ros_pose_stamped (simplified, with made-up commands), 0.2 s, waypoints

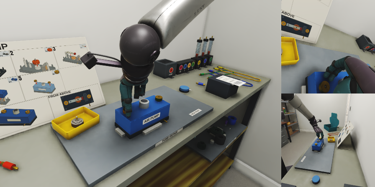R 484 286 98, 0 0 -100, 95 -33 0, 38, tips 13 20 124, 24 73 125, 7 73 125, -10 41 61, -22 40 55. Camera 72 455 369, 80 -41 -45, -43 -90 5
pose: {position: {x: 0.4839, y: 0.2859, z: 0.0983}, orientation: {x: 0.814, y: 0.581, z: 0.001, w: 0.000}}
gripper: {position: 0.0375}
thumb: {thumb_x: 0.0133, thumb_y: 0.0203, thumb_z: 0.1240}
index: {index_x: 0.0239, index_y: 0.0726, index_z: 0.1249}
middle: {middle_x: 0.0068, middle_y: 0.0731, middle_z: 0.1254}
ring: {ring_x: -0.0099, ring_y: 0.0411, ring_z: 0.0606}
little: {little_x: -0.0219, little_y: 0.0402, little_z: 0.0546}

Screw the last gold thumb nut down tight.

pose: {position: {x: 0.4837, y: 0.2864, z: 0.0982}, orientation: {x: 0.814, y: 0.581, z: 0.000, w: 0.000}}
gripper: {position: 0.0378}
thumb: {thumb_x: 0.0144, thumb_y: 0.0207, thumb_z: 0.1240}
index: {index_x: 0.0237, index_y: 0.0726, index_z: 0.1249}
middle: {middle_x: 0.0061, middle_y: 0.0733, middle_z: 0.1248}
ring: {ring_x: -0.0099, ring_y: 0.0409, ring_z: 0.0645}
little: {little_x: -0.0209, little_y: 0.0395, little_z: 0.0585}
